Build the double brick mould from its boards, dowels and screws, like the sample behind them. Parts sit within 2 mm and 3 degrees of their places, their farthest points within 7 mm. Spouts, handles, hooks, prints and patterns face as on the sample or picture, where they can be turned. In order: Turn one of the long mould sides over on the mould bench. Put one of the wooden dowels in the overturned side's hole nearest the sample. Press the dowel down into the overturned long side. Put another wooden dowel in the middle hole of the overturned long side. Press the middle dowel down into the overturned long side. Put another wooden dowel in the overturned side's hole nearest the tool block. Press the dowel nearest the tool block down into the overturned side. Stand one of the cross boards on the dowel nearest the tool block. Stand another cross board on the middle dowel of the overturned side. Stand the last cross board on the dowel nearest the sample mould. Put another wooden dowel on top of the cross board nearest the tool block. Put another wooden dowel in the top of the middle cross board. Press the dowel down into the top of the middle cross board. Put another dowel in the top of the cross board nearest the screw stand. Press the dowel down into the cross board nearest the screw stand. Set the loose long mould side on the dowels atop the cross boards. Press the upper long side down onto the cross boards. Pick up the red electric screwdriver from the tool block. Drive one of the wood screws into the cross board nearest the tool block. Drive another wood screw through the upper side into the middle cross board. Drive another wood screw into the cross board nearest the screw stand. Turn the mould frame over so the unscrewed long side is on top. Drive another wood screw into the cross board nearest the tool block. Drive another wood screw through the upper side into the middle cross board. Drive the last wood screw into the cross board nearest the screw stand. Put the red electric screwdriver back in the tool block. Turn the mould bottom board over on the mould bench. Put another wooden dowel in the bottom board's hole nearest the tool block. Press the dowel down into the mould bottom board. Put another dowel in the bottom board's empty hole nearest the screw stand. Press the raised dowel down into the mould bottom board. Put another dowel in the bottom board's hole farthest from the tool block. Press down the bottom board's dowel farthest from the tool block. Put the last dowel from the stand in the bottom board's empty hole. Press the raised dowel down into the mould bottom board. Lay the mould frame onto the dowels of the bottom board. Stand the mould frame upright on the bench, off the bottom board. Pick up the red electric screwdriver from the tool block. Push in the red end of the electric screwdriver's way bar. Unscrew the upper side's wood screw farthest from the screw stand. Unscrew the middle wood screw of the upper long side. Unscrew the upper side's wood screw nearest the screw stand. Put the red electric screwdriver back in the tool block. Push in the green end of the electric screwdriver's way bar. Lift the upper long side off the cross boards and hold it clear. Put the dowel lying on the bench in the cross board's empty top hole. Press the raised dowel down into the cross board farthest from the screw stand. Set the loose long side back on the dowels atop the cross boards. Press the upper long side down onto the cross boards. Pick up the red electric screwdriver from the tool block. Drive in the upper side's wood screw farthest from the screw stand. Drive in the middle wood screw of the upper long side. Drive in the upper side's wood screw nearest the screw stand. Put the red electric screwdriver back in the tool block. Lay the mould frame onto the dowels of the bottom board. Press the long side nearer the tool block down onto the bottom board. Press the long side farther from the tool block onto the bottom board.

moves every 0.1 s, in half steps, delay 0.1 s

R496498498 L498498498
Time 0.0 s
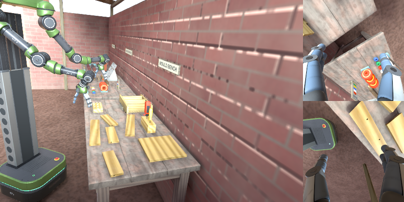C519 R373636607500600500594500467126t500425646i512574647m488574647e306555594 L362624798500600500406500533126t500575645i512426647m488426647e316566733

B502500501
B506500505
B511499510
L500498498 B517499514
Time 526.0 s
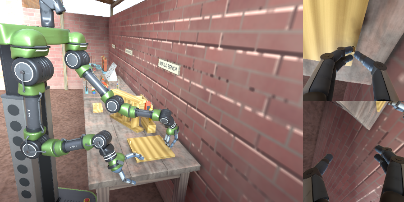C519 R491659449583550524522430568104t500439645i512560647m488560647e365640458 L545675538500600501590500545001t500509645i512490647m488492647e445612551

L498498502
hold
L498496502
hold
L496498500
L496502500
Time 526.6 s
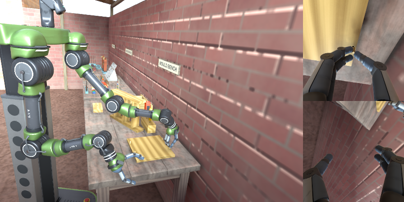C519 R491659449583550524522430568104t500439645i512560647m488560647e365640458 L545675538500600501590500544001t500509645i512490647m488492647e445612551

L498506500
L498508500
L498508500
L498510500
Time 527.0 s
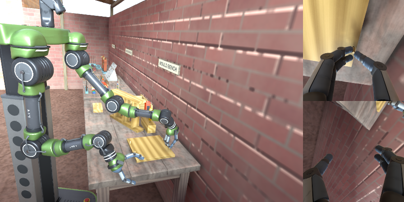C519 R491659449583550524522430568104t500439645i512560647m488560647e365640458 L545676538500600501590500544001t500509645i512490647m488492647e445612551

hold
hold
hold
hold
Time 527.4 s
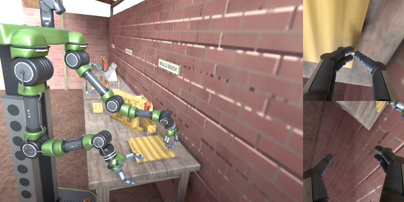C519 R491659449583550524522430568104t500439645i512560647m488560647e365640458 L545677538500600501590500544001t500509645i512490647m488492647e446612551

hold
Li500501500
L498496500t500501500i500501500
L496480500t500502500i500498500m500498500
L494464500t500503500i500497500m500497500
L482460501
L472468502498500498500i500499500m500497500
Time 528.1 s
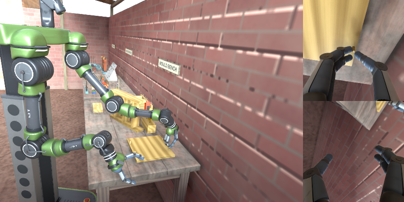C519 R491659449583550524522430568104t500439645i512560647m488560647e365640458 L544673538500600500590500544006t500512645i512488647m488490647e444613551

L472482502
hold
Lt500501500
hold
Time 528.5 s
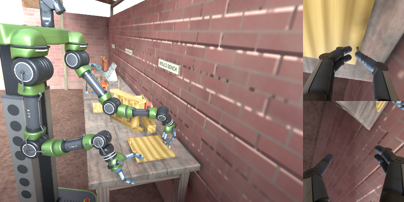C519 R491659449583549524522430568104t500439645i512560647m488560647e365640458 L541671538500600500590500544008t500513645i512487647m488488647e441616552

hold
hold
L500504500
L500510500
L500516500
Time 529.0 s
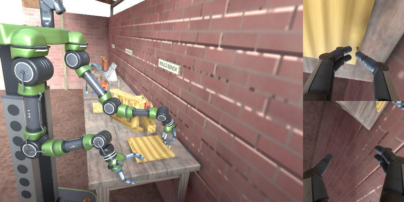C519 R491659449583550524522430568104t500439645i512560647m488560647e365640458 L541671538500600500590500544009t500513645i512488647m488488647e441616552

L500518500
L498520500
L498520500
L496524500t500501501
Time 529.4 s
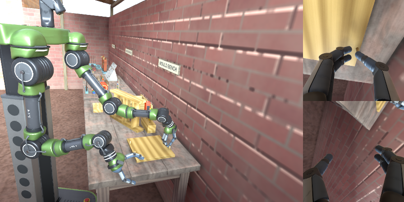C519 R491659449583549524522430568104t500439645i512560647m488560647e365639458 L541674538501600500590500544008t500512645i512488647m488488647e441616551

L496528500
L496530500t500502502
L494532500
L492530498t500504503
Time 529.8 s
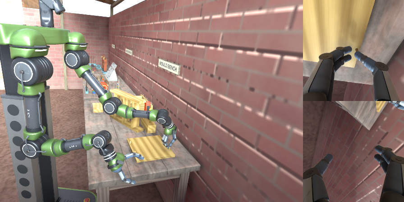C519 R491659449583549524522430568104t500439645i512560647m488560647e365639458 L542675538502600500590499544006t500510644i512488647m488488647e442615551

L492528498t500506504
L490516499t500507504
L490502499t500508504
L490482499t500508504
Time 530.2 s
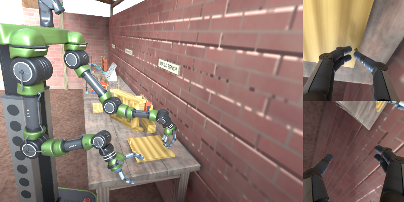C519 R491659449583549524522430568104t500439645i512560647m488560647e365639458 L542675538502600500590498545005t500509644i512488647m488488647e442615551

L494464498t500508504
L496464500t500506502
L496474500t500499499
Lt500496498
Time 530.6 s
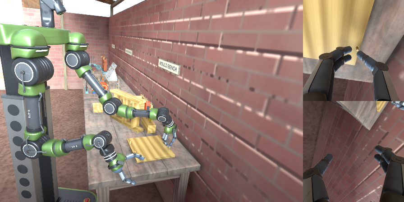C519 R492660449583550524522430568104t500439645i512560647m488560647e365640458 L541671537501600500590500544013t500518648i512488647m488488647e441616551

Lt500496498
hold
hold
hold
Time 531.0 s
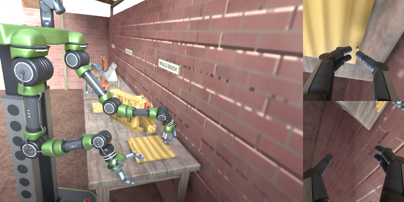C519 R491659449583550524522430568104t500439645i512560647m488560647e365640458 L541670537500600500590500544009t500514646i512488647m488488647e441616551

L510456497490500495500
L520412493477500489500t500499500
L531382488467500484500
L535378486461502482500
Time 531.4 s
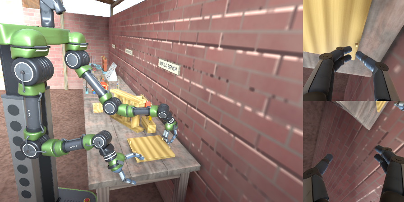C519 R491659449583549524522430568104t500439645i512560647m488560647e365640458 L543662536504600492590500544009t500513646i512488647m488488647e442616553

L539378484457502480500
L539380486457502478500
L539380484457502478500
L537386486459502480500
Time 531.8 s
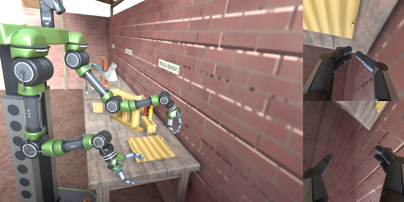C519 R491659449583550524522430568104t500439645i512560647m488560647e365640458 L550643533514595470590500544008t500513646i512488647m488488647e444614556

L525420489471502488500
L512458495484500493500
hold
hold
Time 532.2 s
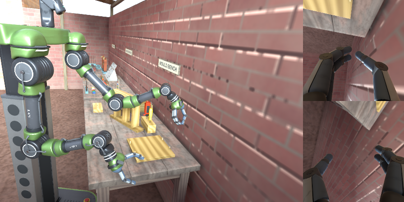C519 R491659449583550524522430568104t500439645i512560647m488560647e365640458 L555628531522586453590501543008t500513646i512488647m488488647e447612559

L498500500500500500500
B500500501
B500500509
B500500523
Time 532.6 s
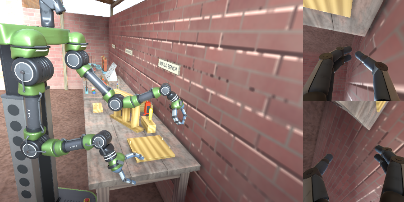C519 R492659449583550525522430568104t500439645i512560647m488560647e365640458 L555628531522585453590501543008t500513646i512488647m488488647e447612559

B499500540
B499500553
B499500563
B500500567
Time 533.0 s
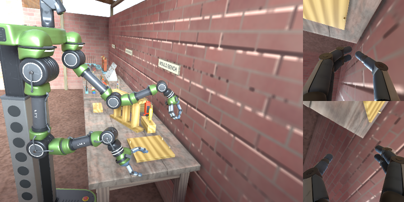C519 R499659471579549537511430570104t500439645i512560647m488560647e373640460 L550628562529585457582501557008t500513646i512488647m488488647e438612573

B499500567
B499499563
B499499554
B500500541
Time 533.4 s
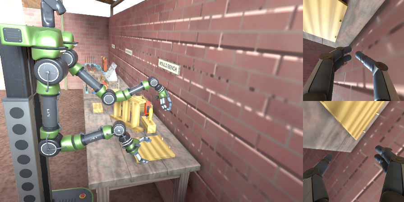C519 R504659496571550550499430571104t500439645i512560647m488560647e381640463 L538628594536585462572501570008t500513646i512488647m488488647e428612584

B500500525
hold
hold
hold
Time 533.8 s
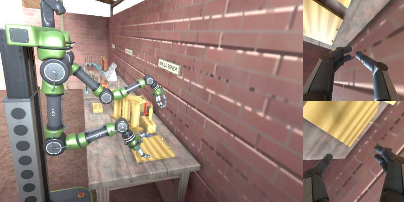C519 R505659505568550554495430571104t500439645i512560647m488560647e385640465 L533628605538585464567501574008t500513646i512488647m488488647e422612590

hold
hold
R491498517508502506500t500502500i500499500m500498500 L466470508486492499500t500501500i500499500m500499500
R486498531517504511500t500510500i500491500m500490500 L437444514472486500500t500510500i500491500m500490500
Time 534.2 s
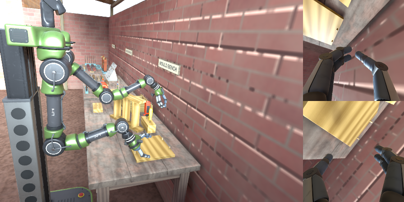C519 R505659505568550554495430571104t500439645i512560647m488560647e385640465 L533628605538585464567501574008t500513646i512488647m488488647e422612590

R480498543525504515500t500512500i500489500m500488500 L415426517460480500500t500515500i500486500m500485500
R479498547525504515500t500512500i500489500m500488500 L409426515458480500500i500487500
R479498547527504514500t500512500i500489500m500488500 L409432515456478501500
R481498547527504516500t500512500i500489500m500488500 L409438515458478500500
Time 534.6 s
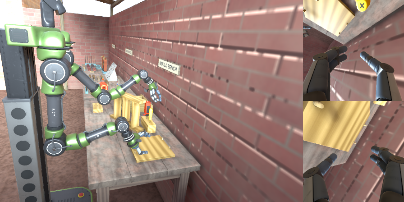C519 R502659513565547560504419559077t500453645i512548647m488546647e386640465 L518615607545574450557520580036t500527646i512475647m488475647e415617595

R481498545527504516500t500512500i500489500m500488500 L411444513458478500500
R481498547525504517500t500512500i500488500m500488500 L413448513458478500500
R481498545525504517500t500512500i500488500m500488500 L415452513456478501500
R481498545525504517500t500505500i500489500m500495500 L415458513456478501500
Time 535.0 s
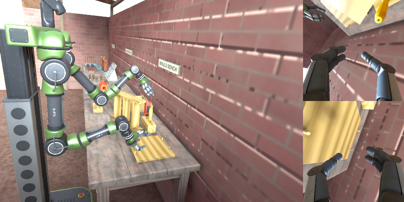C519 R499659521563544564512413547053t500465646i512536647m488534647e387640465 L505606609551562441547538580038t500528646i512473647m488473647e410620598

R479500545527504514500t500505500i500494500m500495500 L414462511458478500500
R479500547527504514500t500503499i500497499 L416468511458478500500
R479500545527504514500t500513497i500492498m500490498 L418472511458478500500
R481498545527504516500t500504499i500496499m500497499 L421476513458476500500
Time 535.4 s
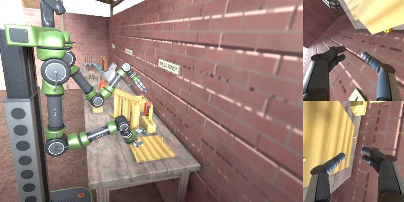C519 R496659529561539569522408532039t500472645i512528647m488528647e387640465 L490600612560546435536558573038t500528646i512473647m488473647e401624600

R481498545527504516500t500498501i500500501m500500501 L423482513458476500500
R481498545527504516500i500503501m500503501 L425486512460476500500
R481500545525504515500t500496501 L427490512460478500500
R479500545525504515500i500501500m500501500 L427494514460478498500
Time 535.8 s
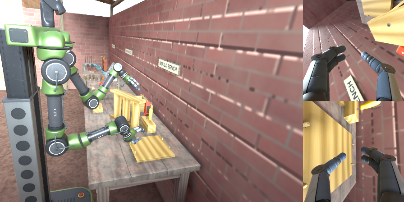C519 R492659537559533573532407517037t500473645i512526647m488526647e387640465 L477596614570529435526574562038t500528646i512473647m488473647e391629600

R481500545527504514500 L429498514458478498500
R479498545527504516500 L429502514458476498500
R481498545527504516500 L431504514458476498500
R481498545525504517500 L433508516460476498500
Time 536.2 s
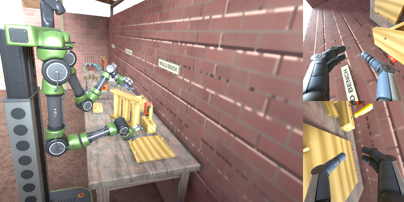C519 R489659546559527576541409501038t500472645i512527647m488527647e387640464 L465596617580513441519588544038t500528646i512473647m488473647e380634597

R481500547527504514500 L435512516460478498500
R479500547527504514500 L437516518460478498500
R479500545527504514500 L439518518460478498500
R479498545525504517500 L439522518458478498500
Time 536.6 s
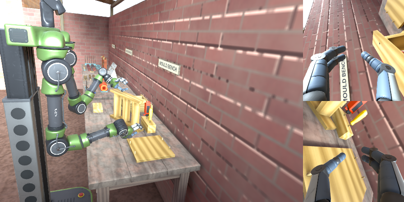C519 R486659554559520578549414486038t500472645i512527647m488527647e388640464 L454598621587499451514596524038t500528646i512473647m488473647e369637589

R481498545525504517500 L441524517458478496500
R481498545527504516500 L441528519460478496500
R481500545527504514500 L445530519460478496500
R479500545527504514500 L445534521460478496500
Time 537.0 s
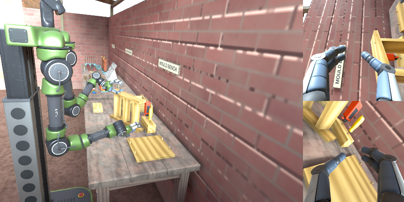C519 R483658562559514579556423471038t500472645i512527647m488527647e388640464 L444602625593487466514599501038t500528646i512473647m488473647e361639579

R479500547527504514500 L449536521458478496500
R479500547527504516500 L449540521458478494500
R481498545525504517500 L453542521458478494500
R481498545525504515500 L453544521460478494500
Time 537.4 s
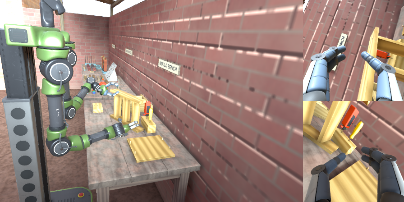C519 R479658572561506579563436457038t500472645i512527647m488527647e390640465 L434609630596477485519595475038t500528646i512473647m488473647e356640566

R479498545527504514500 L457546521460478494500
R479498547527504514500 L457548521458478494500
R479498547527504516500 L461550522457480492500
R479498547527504516500 L463552522457480492500
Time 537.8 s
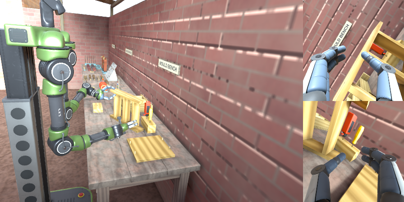C519 R476658579562500578566447447038t500472645i512527647m488527647e391640466 L428617633596473502526587457038t500528646i512473647m488473647e355639559

R479500547527504514500 L467554522457480490500
R479500545525504515500 L469554522457480490500
R479500545525504515500 L471556522459480490500
R479498545525504517500 L475556521459480490500
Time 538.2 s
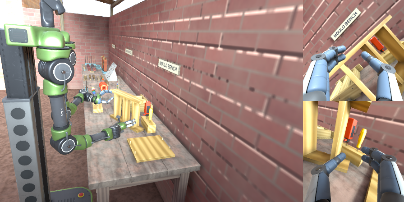C519 R473658588565494576569463438038t500472645i512527647m488527647e394640469 L422626638593470521536572440038t500528646i512473647m488473647e356638552

R479498547527504516500 L479558521459480488500
R479498547527504516500 L483558521457482486500
R481498547527504514500 L487558521457482486500
R481500545525504515500 L491558521459482486500
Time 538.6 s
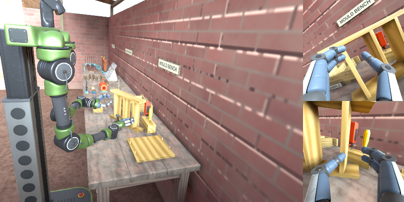C519 R469658596568488573570480432038t500472645i512527647m488527647e397639473 L419637643588472539548552429038t500528646i512473647m488473647e356637548

R479500545525504515500 L495558520459482486500
R480498543525504515500 L499554518461484486500
R486498531517504511500 L499538512471488490500
hold
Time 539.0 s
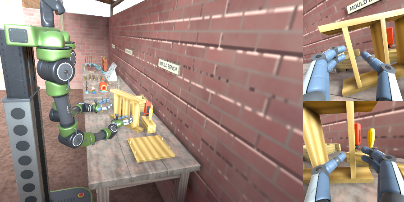C519 R466658604571484569569497428038t500472645i512527647m488527647e400639480 L418647647581476554559530425038t500528646i512473647m488473647e356636546

hold
hold
hold
hold
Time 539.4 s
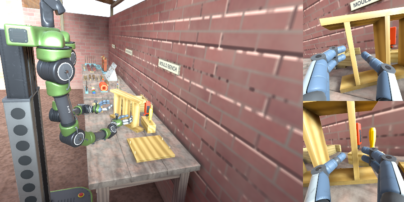C519 R466658605571484568569499427038t500472645i512527647m488527647e400638482 L418648647579477556561526425038t500528646i512473647m488473647e355636546

L504516506488496493500
L511536513473490488500
L517550519463486482500
L519550519463486482500
L513534511473490486500
